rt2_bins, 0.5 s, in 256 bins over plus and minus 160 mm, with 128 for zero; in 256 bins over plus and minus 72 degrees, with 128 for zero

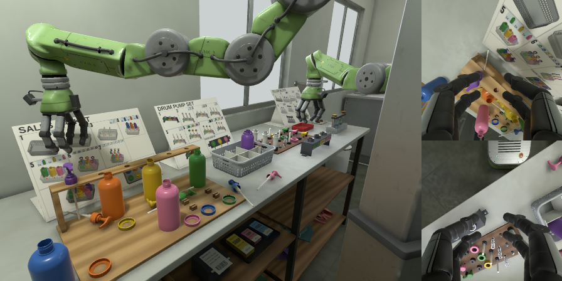R 528 -191 1039, 0 0 -100, 0 100 0, 41, tips 18 -29 147, 18 28 147, -18 28 147, -18 -28 147. L 296 732 1071, 0 0 -100, 95 -30 1, 40, tips 19 28 147, 18 -28 147, -18 -28 147, -18 28 146. Base. Camera -374 493 1276, 92 -22 -31, -23 -97 0

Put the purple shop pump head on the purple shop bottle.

0 128 128 128 128 128 128 171 128 128 128 128 128 128 128 128 128 128 128 128 100 140 104 128 128 131 174 128 128 128 128 128 128 128 128 128 128 128 128 128 128 128
